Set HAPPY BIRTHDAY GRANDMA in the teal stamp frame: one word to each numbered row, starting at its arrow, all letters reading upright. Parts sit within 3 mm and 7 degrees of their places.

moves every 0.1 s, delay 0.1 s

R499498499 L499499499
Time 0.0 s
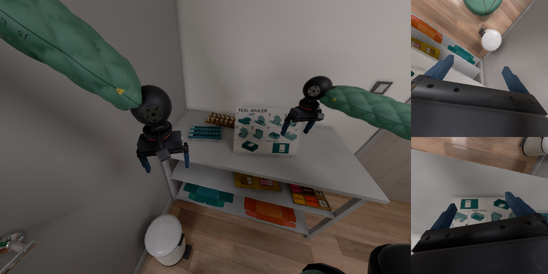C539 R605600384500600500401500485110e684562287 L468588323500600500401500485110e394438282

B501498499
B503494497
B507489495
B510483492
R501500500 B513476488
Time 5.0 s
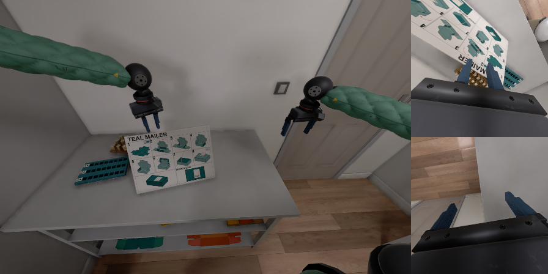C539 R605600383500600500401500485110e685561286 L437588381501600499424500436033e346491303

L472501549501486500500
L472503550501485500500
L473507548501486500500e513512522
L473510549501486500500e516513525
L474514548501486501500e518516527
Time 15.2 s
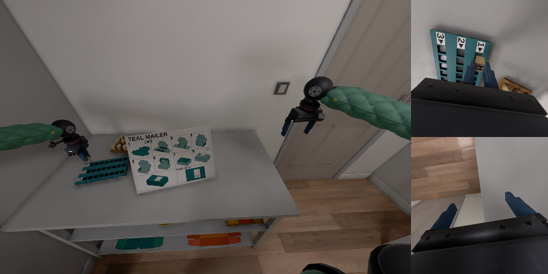C539 R606600384500600500401500485110e686561286 L324653387500600499476501597019e311547272

hold
L500499499501500500500
hold
hold
L502500499
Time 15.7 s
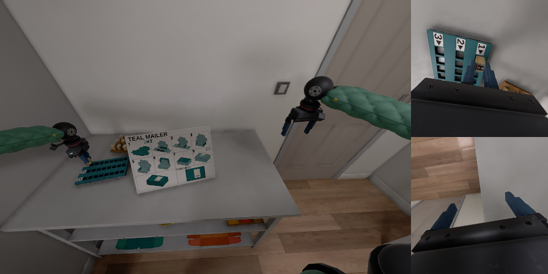C539 R606599384500600500401500485110e686561286 L324654387500600500476500597019e311548271

L503502498500499500500
L503503498
L501503498
L500505499
L500506499
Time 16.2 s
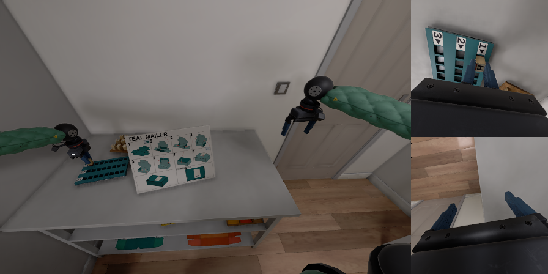C539 R606600384500600500401500485110e686561286 L325656387500600500475500597019e311549272

L500507499
L500507499
hold
hold
hold
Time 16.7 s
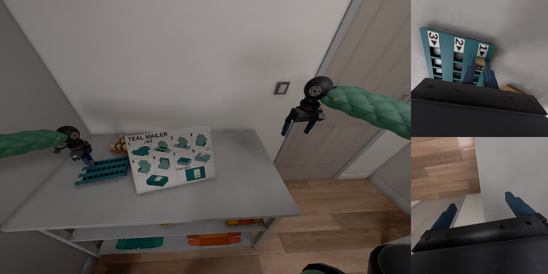C539 R606600384500600500401500485110e686561286 L325659387500600500475500597019e311550273

L500499499500500500510
L500499499500500500509
hold
hold
L500494499
L500487499
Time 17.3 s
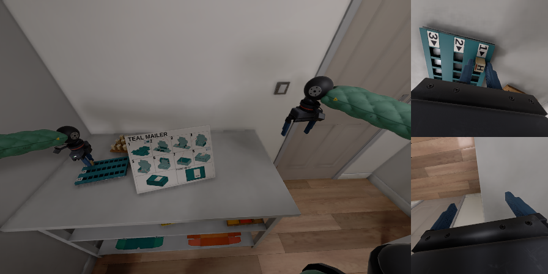C539 R606600384500600500401500485110e686561286 L325659387500600500475500597028e311550273

L501479502500502500500
L504473507500506500500
L507475513500511500500
L509482518500515500500e510494525
L511488522500518500500
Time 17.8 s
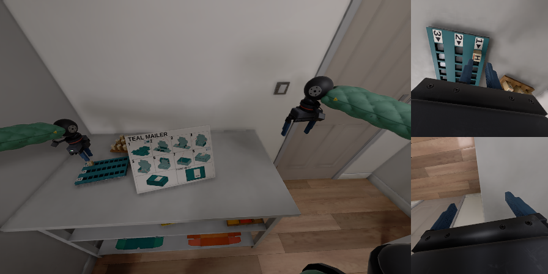C539 R606599384500600500401500485110e686561287 L327649391500600500486500599028e312547275

L511491523500519500500
L511494523500519500500
L510495523500519500500
L511496523500519500500
L511497523500519500500
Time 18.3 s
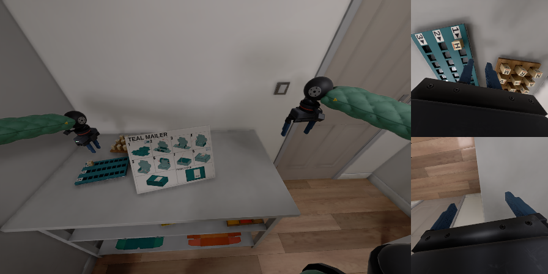C539 R606600383500600500401500485110e686561286 L333646404500600500522500598028e318547287

L512498523500519500500
L511499522501519500500
L510499523501519500500
L510499523500519500500e520505530
L511499522500519500500e521503531
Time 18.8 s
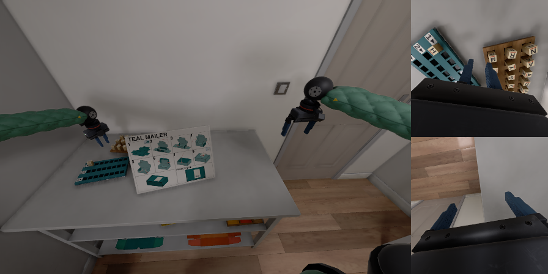C539 R606600383500600500401500485110e686561286 L339646417500600500554500584028e325548299

L511498523500519500500e521507529
L511498523501519500500e521509529
L510500522501519500500
L510499523500518500500
L511500524500519500500
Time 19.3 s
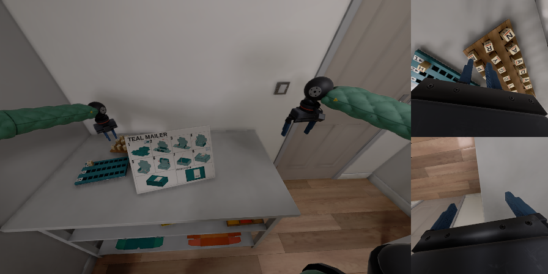C539 R606600383500600500401500485110e686561286 L344646430500600500580500559028e334550311

L510502523501519500500
L510503522501519500500
L510505522500519500500
L510507521500519500500
L508514517500515500500
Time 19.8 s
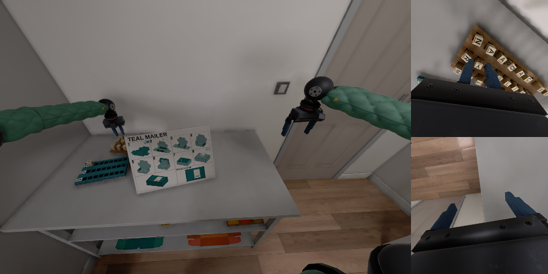C539 R606600383500600500401500485110e685561285 L350648443500600500596500528028e344556322

L505523510501509500500
L502524505501505500500
L499519500
L500510499
hold
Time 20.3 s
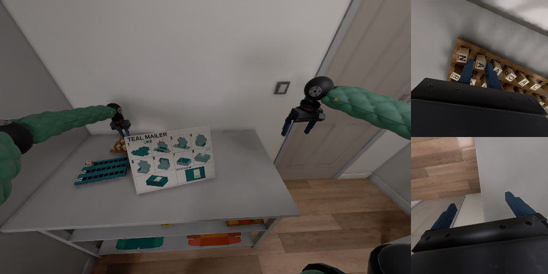C539 R606600383500600500401500485110e685561285 L352659447500600500599500515028e349563326

hold
hold
hold
L499499499500500500484
hold
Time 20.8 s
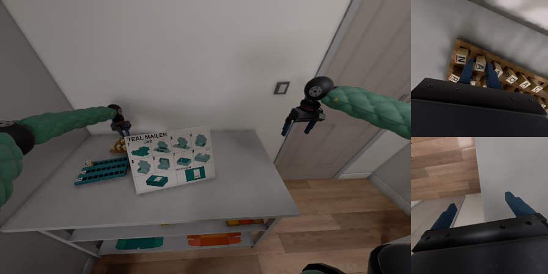C539 R606600383500600500401500485110e685561285 L352660447500600500599500515028e350563326

hold
hold
L499495498
L499487498
L499477498500497500490
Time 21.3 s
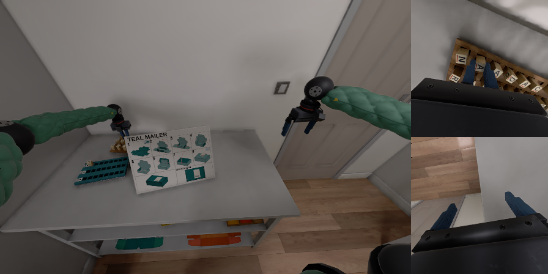C539 R606600383500600500401500485110e685561285 L352658447500600500599500515019e349562326

L499469497500492500500
L498469492500488500500
L494475484500484500500e493485494
L492482478500481500500e488486489
L491487475500480500500e487494488
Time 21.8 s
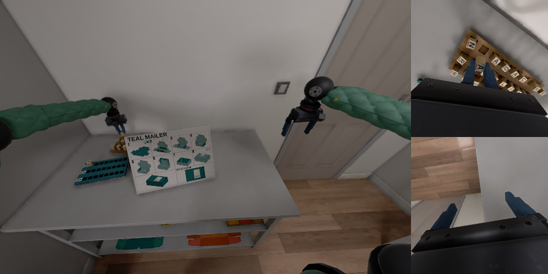C539 R606600383500600500401500485110e685561285 L350645442500600500592500538019e342552320

L490491473500480500500e486496486
L490493472500481500500
L490494472500480499500
L490496472500481499500
L490497472499480500500
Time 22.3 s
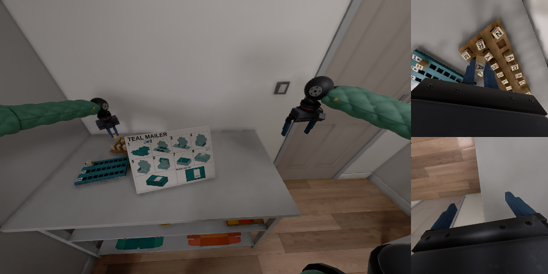C539 R606600383500600500401500485110e686561285 L345641428500600501572500569019e331547307

L491499472499481500500
L490500472500481500500
L489499471500480500500
L490498472500480499500
L490499472500480499500
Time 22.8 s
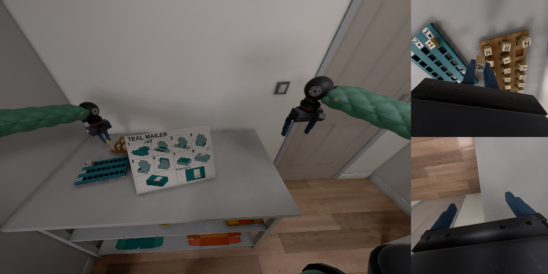C539 R606600383500600500401500485110e686561286 L341641413500600500543500590019e322545294

L490500472500480500500e491497484
L491500472500481500500
L490501472500481500500
L490504471499480500500
L491505473499480500500
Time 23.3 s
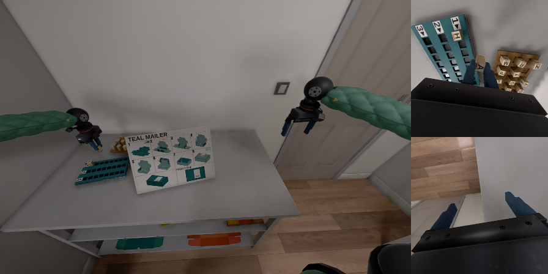C539 R606600383500600500401500485110e686561286 L336643399500600500507500600019e315544281

L491507474500481500500
L492511477500482500500
L494518482500483500500
L497520489500487500500
L499517495
